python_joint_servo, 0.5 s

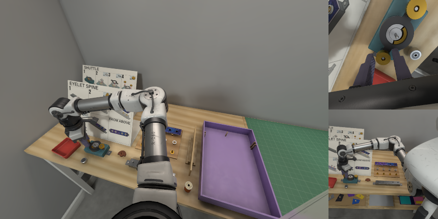R joints 23 100 -97 97 -81 82 154, 725 222 61, 1 0 -100, -99 -14 -1, 32. Torso joints 591. Base. Camera 250 -28 591, 71 -25 -65, -33 -94 0
arm.servo_j([0.404, 1.745, -1.694, 1.687, -1.420, 1.426, 2.694])
arm.gripper.move(0.032)
torso.move(0.591)
base.move(0.000, 0.000, 0.000)

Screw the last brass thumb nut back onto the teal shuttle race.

arm.servo_j([0.403, 1.727, -1.678, 1.684, -1.435, 1.449, 2.122])
